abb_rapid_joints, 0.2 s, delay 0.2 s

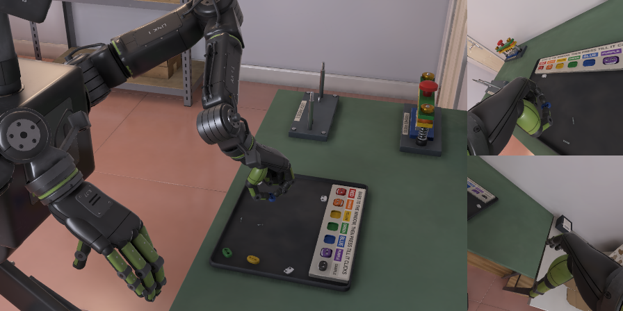R joints 114 72 -74 127 -92 95 -125, 383 -274 211, 0 0 -100, 100 0 0, 96, tips 15 -12 123, 21 106 124, 4 106 125, -13 107 122, -28 104 102. L joints 120 34 -125 119 72 -86 128, 461 202 35, 2 2 -100, -70 -71 -3, 3, tips 18 -34 106, 19 -58 108, 6 -45 65, -10 -41 59, -21 -41 53. Torso joints 246. Base. Camera 745 -843 789, -28 81 -52, 94 33 0
T_ROB_R: MoveAbsJ [113.6,72.0,-74.2,127.3,-91.7,94.8,-125.4], vmax, fine, tool0;
T_ROB_R: g_MoveTo 96.0;
T_ROB_R: Set_thumb [14.9,-12.0,123.1];
T_ROB_R: Set_index [21.1,105.6,124.2];
T_ROB_R: Set_middle [4.0,106.3,125.3];
T_ROB_R: Set_ring [-12.5,106.7,121.6];
T_ROB_R: Set_little [-28.1,104.4,102.2];
T_ROB_L: MoveAbsJ [120.2,34.1,-125.4,119.1,72.0,-86.3,128.2], vmax, fine, tool0;
T_ROB_L: g_MoveTo 2.5;
T_ROB_L: Set_thumb [17.6,-33.6,106.2];
T_ROB_L: Set_index [18.9,-57.7,107.7];
T_ROB_L: Set_middle [6.5,-44.6,65.5];
T_ROB_L: Set_ring [-9.8,-41.3,58.9];
T_ROB_L: Set_little [-21.4,-40.7,52.9];
Set_torso [246.2];
Set_base [0.0,0.0,0.0];

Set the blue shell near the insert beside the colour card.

T_ROB_R: MoveAbsJ [113.7,71.9,-74.2,127.3,-91.7,94.9,-125.5], vmax, fine, tool0;
T_ROB_L: MoveAbsJ [116.6,54.7,-124.6,121.2,55.6,-68.6,92.3], vmax, fine, tool0;
T_ROB_L: g_MoveTo 0.3;
T_ROB_L: Set_thumb [18.0,-35.9,104.6];
T_ROB_L: Set_index [19.4,-54.3,106.2];
T_ROB_L: Set_middle [6.5,-44.7,65.5];
T_ROB_L: Set_ring [-9.9,-41.4,58.8];
T_ROB_L: Set_little [-20.7,-40.0,53.4];
Set_base [-0.1,-0.1,0.0];
